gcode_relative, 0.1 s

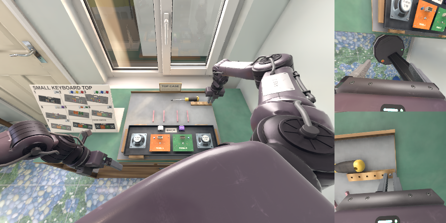R 455 -582 44, 0 0 -100, -50 -87 0, 14. L 329 122 175, -26 -25 -93, -46 -82 35, 110. Base. Head -30 55. Camera 118 -38 732, 49 -29 -82, -50 -87 0

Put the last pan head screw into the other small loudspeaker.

T1 G91 G1 X-0.2 Y-0.1 Z-2.4
